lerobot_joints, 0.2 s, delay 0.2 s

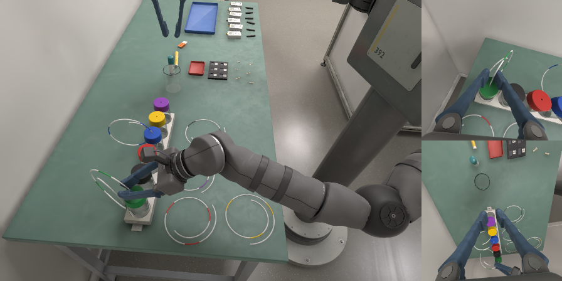R joints 95 37 -76 62 137 -136 4, 650 -334 1093, -1 0 -100, -95 31 0, 20. L joints 60 19 -56 67 40 -57 -129, 837 115 935, 81 -15 -56, -18 -98 0, 13. Camera 727 450 1490, -18 -61 -77, -97 24 3
{"right_j1.pos": 94.8, "right_j2.pos": 37.2, "right_j3.pos": -76.1, "right_j4.pos": 62.2, "right_j5.pos": 136.8, "right_j6.pos": -136.3, "right_j7.pos": 3.9, "right_grip.pos": 16, "left_j1.pos": 59.5, "left_j2.pos": 18.6, "left_j3.pos": -56.2, "left_j4.pos": 66.9, "left_j5.pos": 40.0, "left_j6.pos": -56.8, "left_j7.pos": -128.5, "left_grip.pos": 10}

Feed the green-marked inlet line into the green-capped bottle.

{"right_j1.pos": 94.8, "right_j2.pos": 37.3, "right_j3.pos": -76.1, "right_j4.pos": 62.2, "right_j5.pos": 136.8, "right_j6.pos": -136.3, "right_j7.pos": 3.9, "right_grip.pos": 17, "left_j1.pos": 65.3, "left_j2.pos": 15.0, "left_j3.pos": -56.0, "left_j4.pos": 58.9, "left_j5.pos": 49.5, "left_j6.pos": -61.5, "left_j7.pos": -133.8, "left_grip.pos": 10}
